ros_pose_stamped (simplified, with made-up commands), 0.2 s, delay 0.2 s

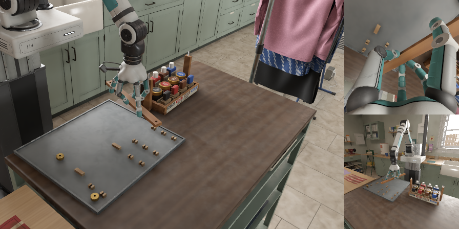R 564 59 1034, 1 0 -100, 28 96 0, 23, tips 0 -21 145, 89 -29 145, 10 16 145, -10 16 144, -90 -29 145. Base. Camera 1215 -725 1683, -43 70 -57, 82 57 9
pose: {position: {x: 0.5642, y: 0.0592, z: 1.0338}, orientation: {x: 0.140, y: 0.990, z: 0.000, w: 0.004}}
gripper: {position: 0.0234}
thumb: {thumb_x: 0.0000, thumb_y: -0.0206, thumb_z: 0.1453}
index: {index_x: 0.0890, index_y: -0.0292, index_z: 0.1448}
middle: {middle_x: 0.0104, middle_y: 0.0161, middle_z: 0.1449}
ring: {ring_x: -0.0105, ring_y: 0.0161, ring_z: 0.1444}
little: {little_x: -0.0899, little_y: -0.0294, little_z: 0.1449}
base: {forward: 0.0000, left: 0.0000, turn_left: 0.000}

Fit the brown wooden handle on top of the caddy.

pose: {position: {x: 0.5480, y: 0.1631, z: 1.0872}, orientation: {x: 0.343, y: 0.939, z: 0.002, w: 0.003}}
gripper: {position: 0.0087}
thumb: {thumb_x: 0.0000, thumb_y: -0.0065, thumb_z: 0.1370}
index: {index_x: 0.0898, index_y: -0.0291, index_z: 0.1448}
middle: {middle_x: 0.0070, middle_y: 0.0045, middle_z: 0.1389}
ring: {ring_x: -0.0084, ring_y: 0.0060, ring_z: 0.1394}
little: {little_x: -0.0895, little_y: -0.0294, little_z: 0.1450}
